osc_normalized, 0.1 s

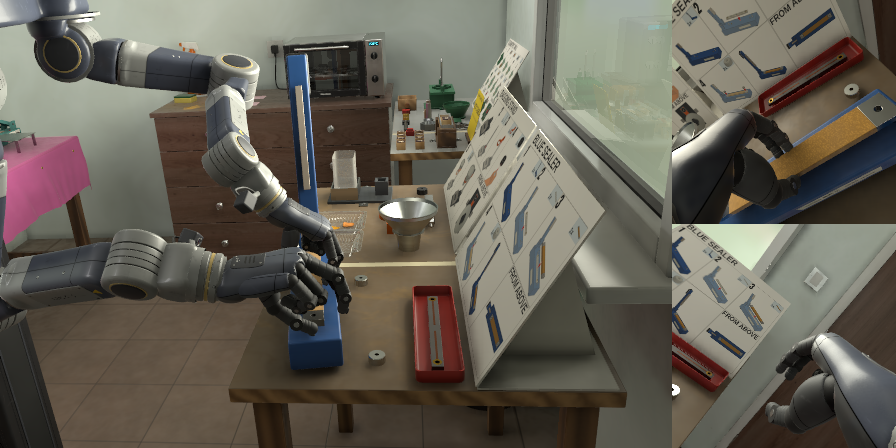R 509 -317 157, 61 -1 -79, 79 -1 61, 37, tips 15 22 125, 23 74 126, 6 73 125, -10 40 66, -21 39 60. L 495 -67 86, -1 -1 -100, -100 1 1, 27, tips 15 -26 124, 23 -68 125, 6 -68 125, -10 -43 56, -22 -42 51. Base. Camera 511 -1008 554, 3 93 -37, 100 -6 -7

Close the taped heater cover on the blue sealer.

[0.000, 0.000, 0.000, 0.000, 0.000, 0.000, 0.23, 0.000, 0.000, 0.000, 0.000, -0.009, 0.000, 0.000, 0.000, 0.000, 0.000, 0.000, 0.000, 0.000, 0.000, 0.000, 0.000, 0.000, -0.019, 0.000, 0.000, 0.000, 0.74, 0.000, 0.000, 0.000, 0.000, 0.000, 0.000, 0.000, 0.000, 0.000, 0.000, 0.000, 0.000, 0.000, 0.000, 0.000, 0.000, 0.000, 0.000]
